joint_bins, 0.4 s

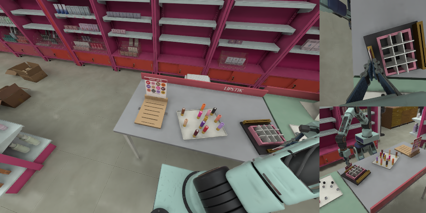R joints 59 45 3 81 -1 58 -162, 339 -469 85, -2 8 -100, 96 27 0, 2. Torso joints 361. Base. Camera -5 151 672, 62 14 -77, 22 -98 0

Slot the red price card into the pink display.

128 130 128 128 128 126 128 0 128 128 128 128
